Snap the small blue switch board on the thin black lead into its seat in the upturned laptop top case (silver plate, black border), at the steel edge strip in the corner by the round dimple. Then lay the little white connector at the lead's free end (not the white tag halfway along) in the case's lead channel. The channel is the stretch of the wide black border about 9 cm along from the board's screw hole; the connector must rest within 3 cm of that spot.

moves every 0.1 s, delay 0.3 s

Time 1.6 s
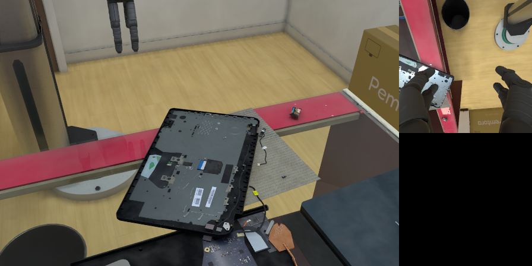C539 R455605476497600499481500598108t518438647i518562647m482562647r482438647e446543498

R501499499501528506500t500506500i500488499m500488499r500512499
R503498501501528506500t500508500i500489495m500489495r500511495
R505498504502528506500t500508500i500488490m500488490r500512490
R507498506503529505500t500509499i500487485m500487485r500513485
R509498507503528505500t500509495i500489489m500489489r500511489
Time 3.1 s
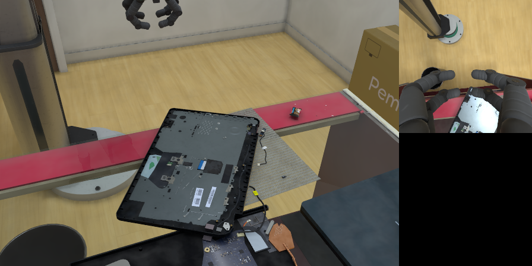C539 R476600485494593536599500516023t518478631i518517631m482517631r482483631e466543484

R541494498506529498500t500501499i500497499m500497499r500503499
R542494495506528497500t500503498i500493497m500493497r500507497
R543494492506528497500t500501500i500500499m500500499r500500499
R544494487505529497500i500502501m500502501r500498501
R544493483505529496500t500500501
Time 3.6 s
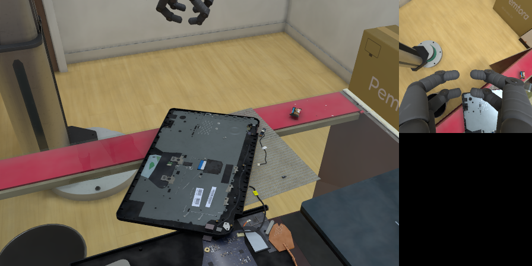C539 R498597486518588544592500462015t518483630i518514630m482514630r482486630e474543480

R543493479505529495500i500502501m500502501r500498501
R542493476504529495500
R541493472503528494500
R539492469502528494500
R535492465502528494500
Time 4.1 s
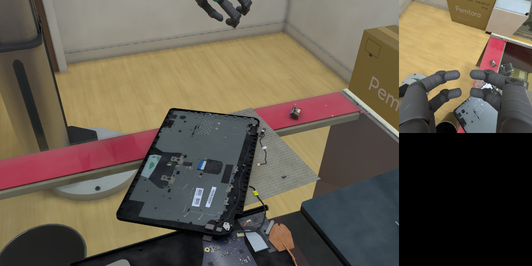C539 R524594475546582534558501419016t518484631i518516631m482516631r482484631e481543475

R531492463501528494500
R526493464500525494500
R521493467500522495500
R516494471500519496500
R511495476499516497500
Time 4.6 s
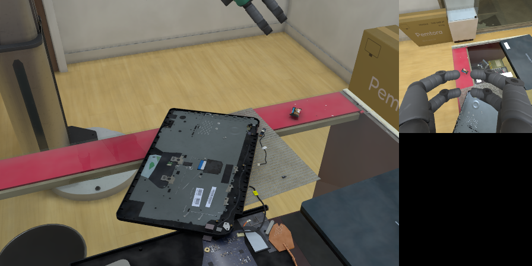C539 R543589456566575507511500401016t518484631i518516631m482516631r482484631e488543472

R508496482499512497500
R505497487499508498500
R503499493499504499500
hold
hold
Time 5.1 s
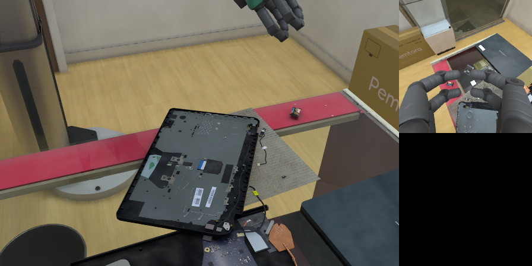C539 R549587443570571489484500401016t518484631i518516631m482516631r482484631e492543470

R499500500500500500500
hold
hold
R500501500
R500505500e500505500
R500511500e500511500
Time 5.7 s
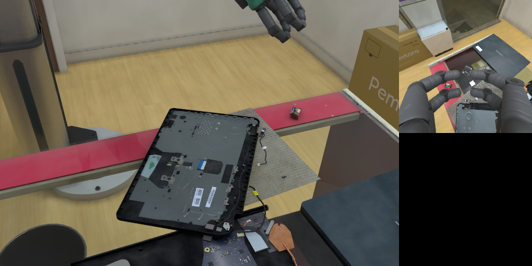C539 R550587443570571488483500402016t518484631i518516631m482516631r482484631e492543470

R500516500e500516500
R500521500e501519499
R500525500e502521499
R501528500e503522499
R500526500e502521499
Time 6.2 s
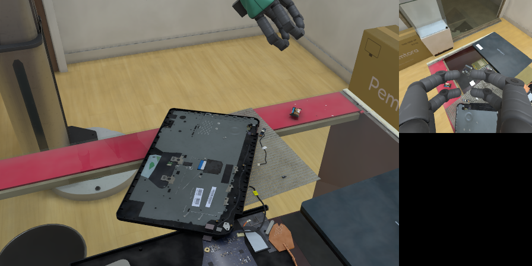C539 R549593443569571488483500402016t518484631i518516631m482516631r482484631e492550470

R500526500e501521499
R500525500e500521500
R500526500e501521499
R500525500e500521500
R500525500e500521500
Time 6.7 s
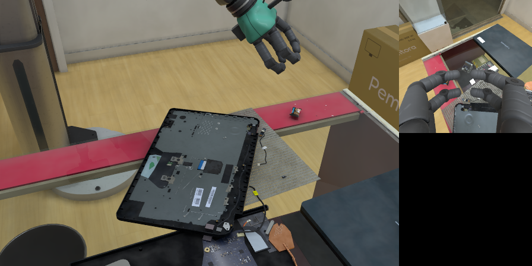C539 R550607443568572488483500402016t518484631i518516631m482516631r482484631e493562470

R500524500e500521500
R500525500e500521500
R500526500e501521499
R500526500e501521499
R500524500e500521500
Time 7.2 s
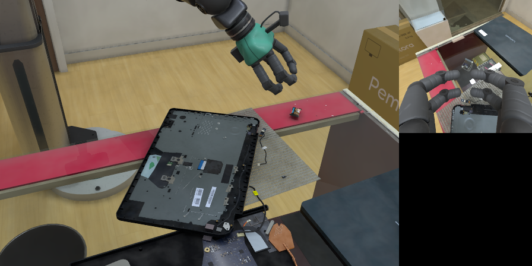C539 R550619443568572488483500402016t518484631i518516631m482516631r482484631e493575470

R500525500e500521500
R500525500e500521500
R500523500e499521500
R500519500e497521500
R500513500e497516500
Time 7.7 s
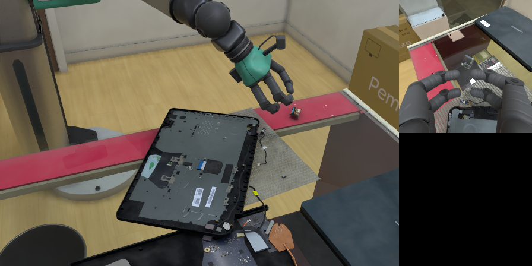C539 R550632443568572488483500402016t518484631i518516631m482516631r482484631e493587470

R500507500e499507500
hold
hold
R500499500
hold
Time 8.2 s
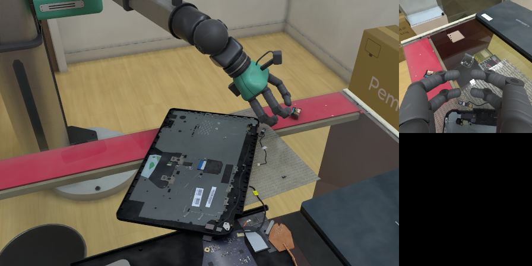C539 R550638443570571488483500402016t518484631i518516631m482516631r482484631e492594470

hold
R497505501501500504500
R493511503502500508500
R491515504502500512500
R490518504502500514500
R493517502503500514500
R497514501503500512500
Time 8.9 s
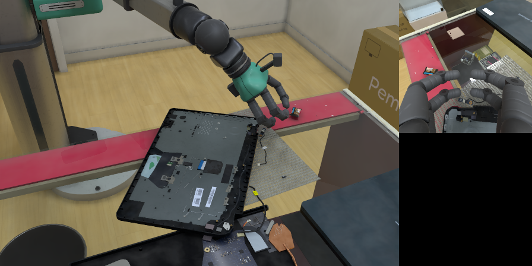C539 R547641443564576489483500402016t518484631i518516631m482516631r482484631e494594471

R499509500502500509500
R500506501501500506500
hold
R500501500500500501500
hold
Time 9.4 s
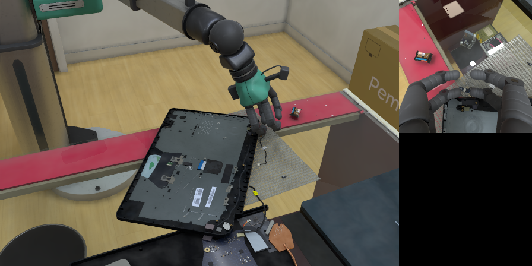C539 R544649444546588492483500402016t518484631i518516631m482516631r482484631e501594469

hold
hold
R501503499500500503500
R501506499501500506500
R501507499502500507500
R500505499501500506500
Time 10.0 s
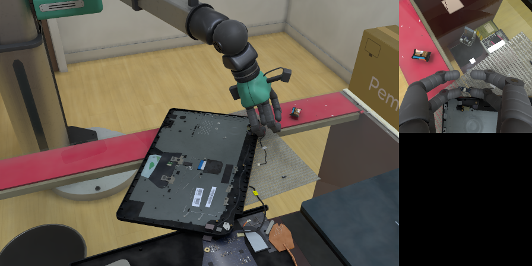C539 R544649444544590492483500402016t518484631i518516631m482516631r482484631e503594469

R500503500501500504500
R500502501501500503500
R501502500500500503500
R501501500500500502500
hold
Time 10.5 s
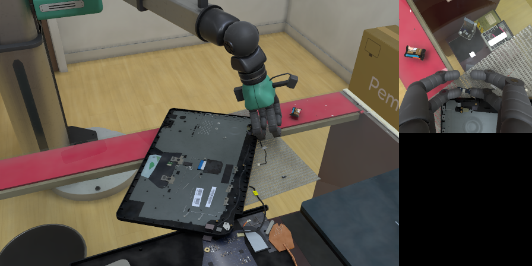C539 R544652444534594494483500402016t518484631i518516631m482516631r482484631e508594467

hold
Rt500505500i500496500m500496500r500504500
Rt500506500i500495500m500495500r500505500
Ri500495500m500495500r500505500
R500500500t500504500i500495500m500495500r500505500
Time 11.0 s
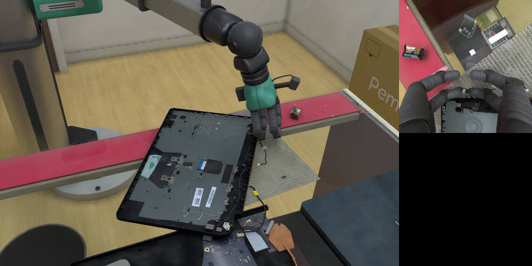C539 R544652444532595494483500402016t518484631i518516631m482516631r482484631e509594467

Rt500503500i500495500m500495500r500505500
Rt500504500i500495500m500499500r500501500
Rt500504500i500495500m500500499r500500499
Rt500500499i500499499m500497498r500503498
Rt500501498i500496497m500494497r500507497
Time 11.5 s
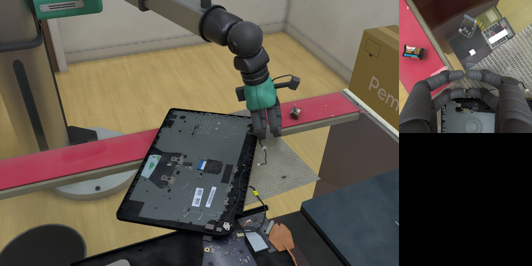C539 R544652444532595494483500402000t518492631i518508631m482510632r482489632e509594467

Rt500500498i500498497m500495498r500505497
Rt500501499i500497498m500494498r500507497
Ri500498499m500495498r500505497
hold
R500498500499500497500
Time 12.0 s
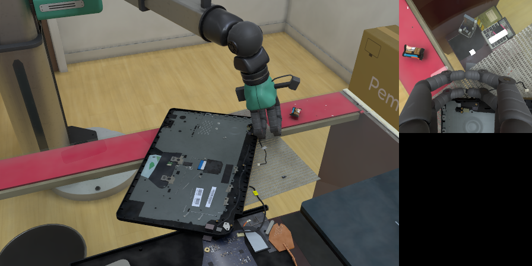C539 R544652444532595494483500402000t518493630i518506630m482510631r482489631e509594467

R499494500498500492500
R496489501497500488500
R493486501494500486500
R489489499492500490500
R485495497491502497500t500502499i500497498m500493496r500507497
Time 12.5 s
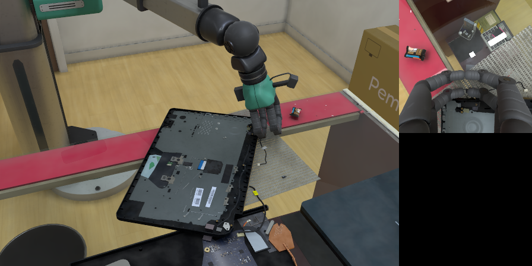C539 R544651444540592493483500402000t518493630i518506630m482510631r482490631e503594469

R487501497493503502500i500496498
R492504498497502505500r500507496
R498504498t500501499i500498499m500495497r500505497
R500501499500500502500t500502499i500496498m500493496r500507496
hold
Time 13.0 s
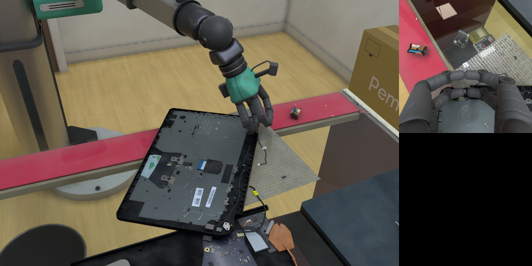C539 R538647443547586480480488403000t518493630i518506630m482510631r482490631e495594475

hold
hold
R500501501
R501502502500500501500
R501502502501501502500
R501502501501501502500
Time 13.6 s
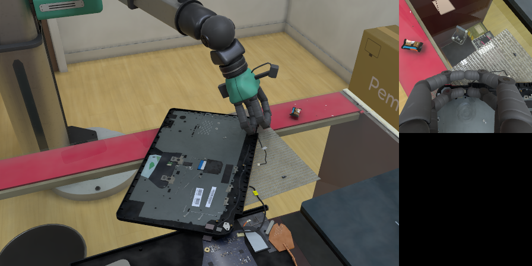C539 R538648443544587480480488403000t518493630i518505630m482510631r482490631e495594475

R500502500501500502500
R500501500501500502500
R500501501502500501500
R500501502503500500500
hold
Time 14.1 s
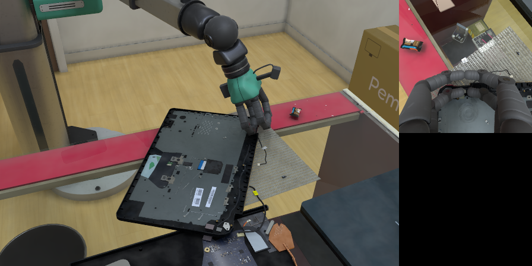C539 R538649443541589481480488403000t518493630i518505630m482510631r482490631e498594475

hold
R501501501500500501500
R501502500500500502500
R501503500500500503500m500492496
R501503500500501503500
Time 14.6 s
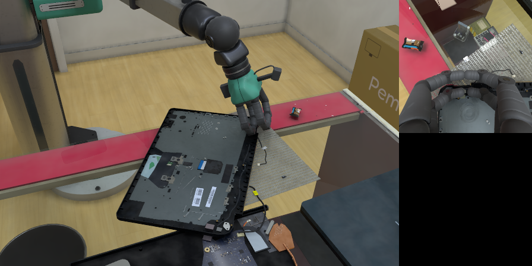C539 R538649444541590483480491402000t518493630i518505630m482511632r482490631e498594474

R501503500500501502500
R501503501501500501500
R500502501502500500500
R500500501502500498500
R500499502502500497500
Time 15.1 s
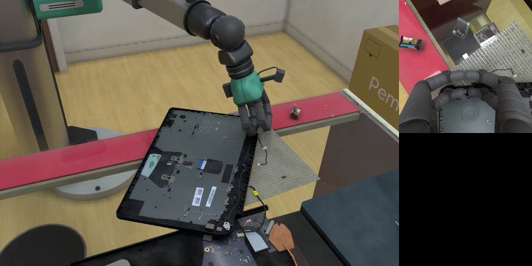C539 R538650444536592483480490403000t518493630i518505630m482512631r482491630e501594474

R500499502502500496500
R500499502
hold
hold
hold
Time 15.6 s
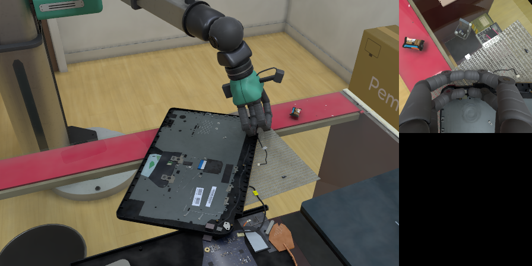C539 R539650445539591487480495402000t518493630i518505630m482512631r482491630e499594473

hold
hold
R500501500502500501500
R500502500504500502500
R501503499504500502500
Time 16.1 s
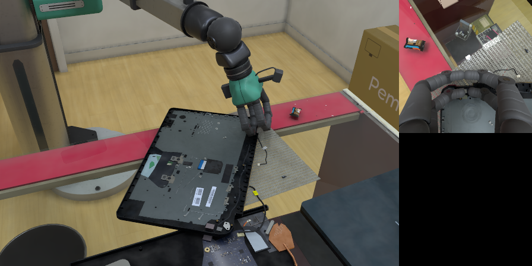C539 R539650445540591487480495402000t518493630i518505630m482512632r482492630e499594473

R501504500504500502500
R500503500
hold
R499500500500500498500r500506499
R499499500500500496500
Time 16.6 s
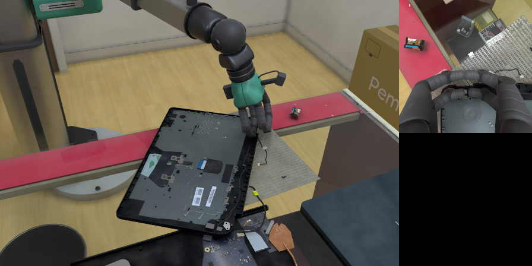C539 R539651444536593492480499402000t518493630i518505630m482512630r482491629e501594469

R499497500500501494500
R499497500499501494500
R499497500499500495500
R500495500499500495500
hold
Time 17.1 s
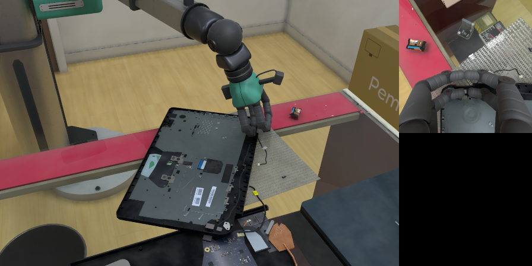C539 R538650444541591491480500402000t518493630i518505630m482511631r482491630e498594470

hold
hold
hold
R500500500500500501500
R500501500500500502500t500501500i500499500m500494497r500504498
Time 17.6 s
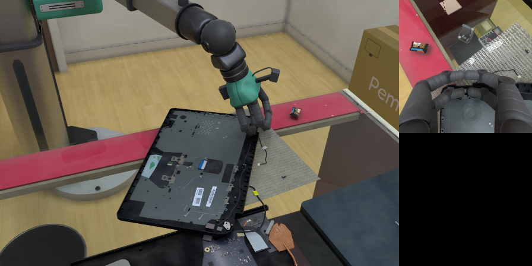C539 R539649444545589491480500402000t518493630i518505630m482511632r482491631e496594470

R500500499t500499500i500501500m500496497r500502498
R499499499500500500500t500496500i500505500m500500498r500498499
R499499499t500494500i500508500m500503498r500496499
R500500499500500499500i500507501m500504500r500496500
R500498499500500497500
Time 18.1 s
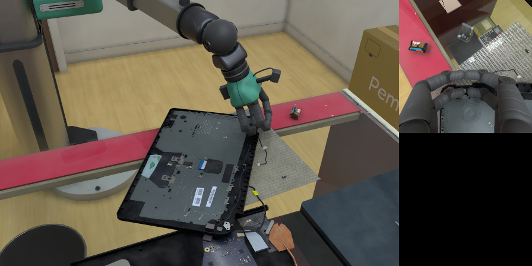C539 R538649444544589491480500402000t518491630i518507630m482510631r482490631e496594470

R498494498499500494500t500497500i500504500m500503500r500497500
R498490492498500491500
R498488483498500490500i500502500m500502500r500498500
R499490471498500492500
R500493462499500494500
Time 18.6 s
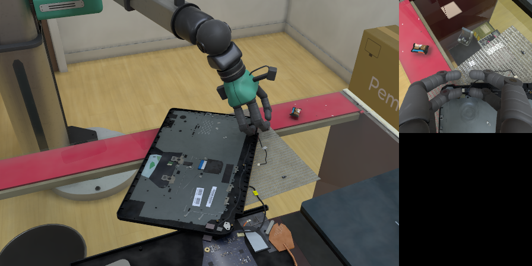C539 R538646442552585489480500402014t518485630i518515630m482515630r482485630e492594469

R501496460499500497500
R501498464
R500499470
R500501476
R501501483500500501500
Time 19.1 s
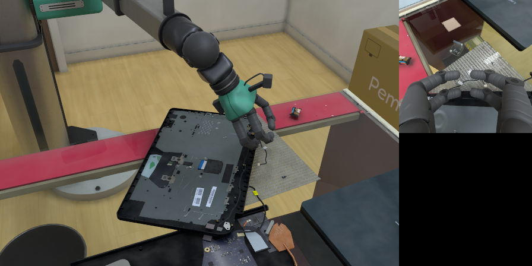C539 R538643423560579488480500402016t518484630i518516630m482516630r482484630e489594452

R500501488
R500500494
hold
R500500500
hold
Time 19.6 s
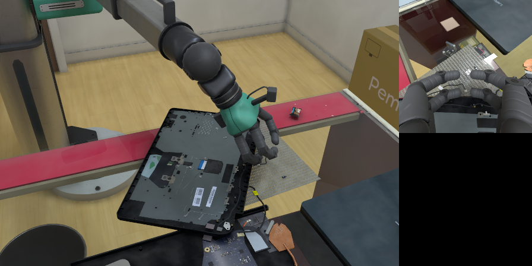C539 R539643415559580488480500402016t518484630i518516630m482516630r482484630e490594444

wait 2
R500504500501500503500
R501508501502500507500
R502512501502500510500
R502513500502500512500
R502512500503500512500
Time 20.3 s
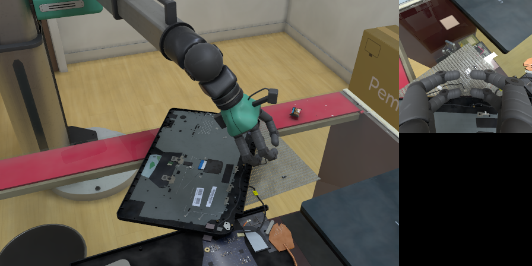C539 R539645415555583489480500402016t518484630i518516630m482516630r482484630e492594443

R502510500503500510500
R501507500502500508500
R500505500501500506500
R500503500501500504500
R501502500500500503500
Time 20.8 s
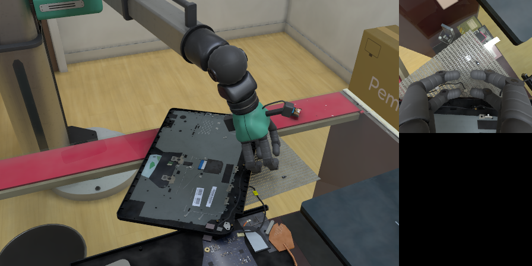C539 R539651415537592493480500402016t518484630i518516630m482516630r482484630e502594440

R501501500500500502500
R501501500501500502500
hold
hold
Rt500505500i500496500m500496500r500504500
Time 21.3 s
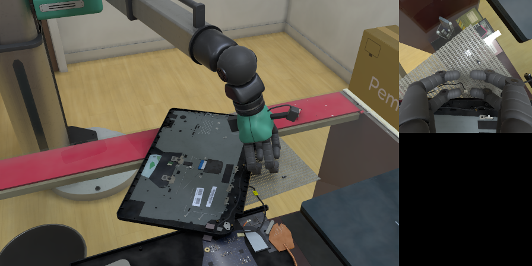C539 R539652415532594494480500402016t518484630i518516630m482516630r482484630e505594440

Ri500495500m500495500r500505500
Rt500505500i500495500m500495500
Rt500503500i500495500m500495500r500505500
Rt500503500i500495500m500495500r500505500
Rt500503500i500495500m500495500r500505500
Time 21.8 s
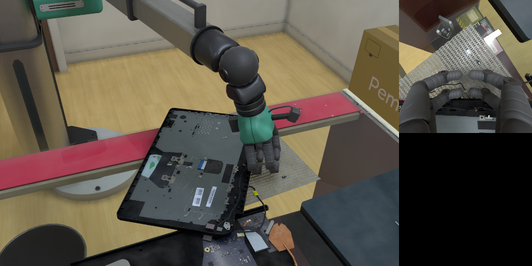C539 R539652415532595494480500402007t518489630i518512631m482511630r482488630e506594439

Rt500503500i500495500m500498500r500502500
Rt500504500m500500499r500500499
Rt500500499i500498499m500497498r500504498
Rt500500498i500497497m500495497r500505497
Rm500495498
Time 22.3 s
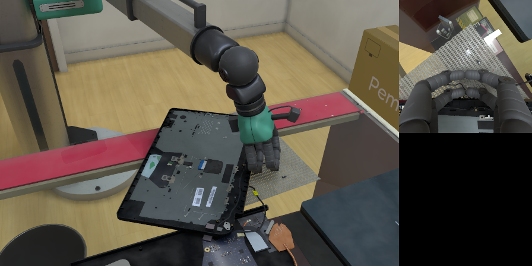C539 R539652415532595494480500402000t518493631i518506631m482509631r482491631e506594439

Rt500501499i500498498
hold
hold
R499497500499500497500
R499495500498500493500
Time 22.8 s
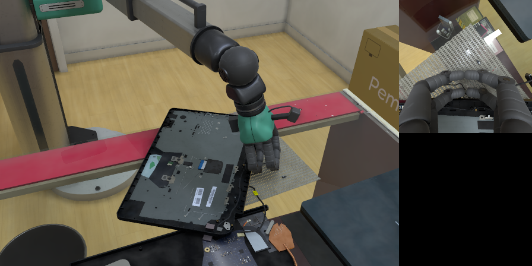C539 R539652415532595494480500402000t518492630i518505630m482509631r482491631e506594439

R498491501497500489500
R497488502497500487500
R491487504498500487500
R487490505498500490500
R487497506499500497500
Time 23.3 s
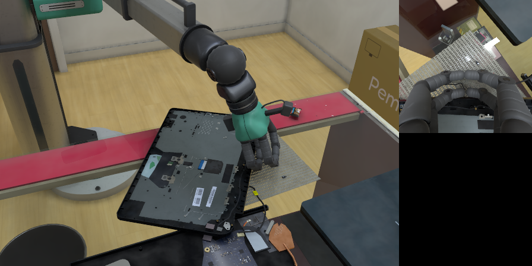C539 R539649415545589490480500402000t518492630i518505630m482509631r482491631e497594442

R490504505501500504500
R495507502502500506500
R499506500501500506500
R501504500
R501502500501500502500
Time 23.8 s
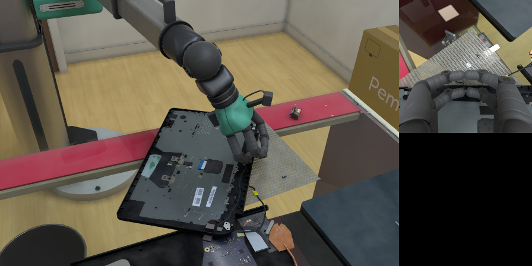C539 R533648418549587490480500402000t518492630i518505630m482509631r482491631e490594445

R500501500501500502500
R500501500
hold
R501501500
hold
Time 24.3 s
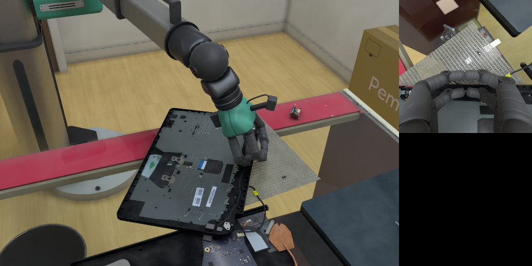C539 R533649418544589491480500402000t518492630i518505630m482509631r482491631e493594444

hold
hold
hold
hold
Rt500501500i500500499m500497498r500503498
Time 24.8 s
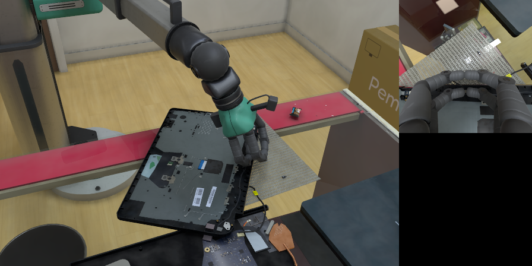C539 R533649418544589491480500402000t518492630i518505630m482509631r482491631e493594444

Rt500497501i500504500m500501499r500500499
Rt500495501i500507501m500504499r500496499
Rt500494501i500507501m500505500r500495500
hold
hold
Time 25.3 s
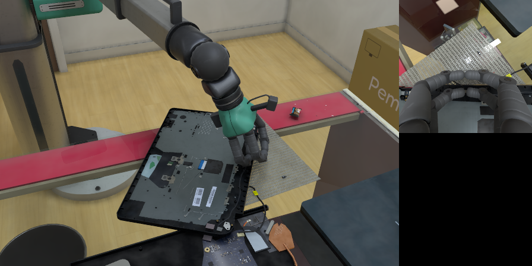C539 R533649418544589491480500402003t518490630i518509630m482510631r482490630e493594444

Rm500501500
hold
R499498500499500498500
R498494500499500495500t500499500i500501500m500501500r500499500
R497489501498500490500t500491500i500510500m500510500r500490500
R497484501497500486500t500487500i500514500m500514500r500486500
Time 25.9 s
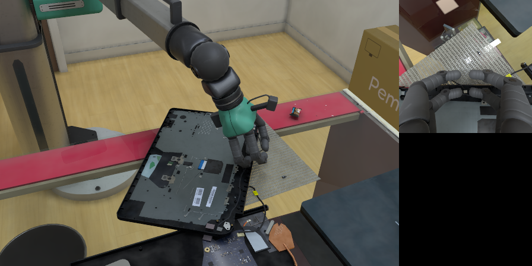C539 R533649417545589491480500402012t518486631i518514631m482514631r482486631e492594445

R491481502496500484500t500489500
R486479503496500483500
R483479504497500485500
R482481503497500487500
R486485503498500490500
